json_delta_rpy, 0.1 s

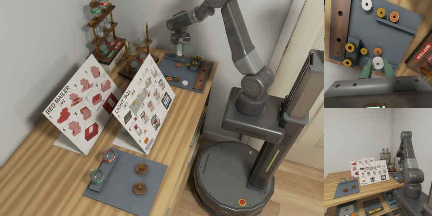R 522 -262 112, 0 1 -100, 92 39 0, 30. Base. Camera 162 1042 1165, 22 -61 -76, -94 -34 0

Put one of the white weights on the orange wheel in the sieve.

{"arm": {"position": {"x": -1.0, "y": 2.2, "z": -1.6}, "grip": 0.00}}
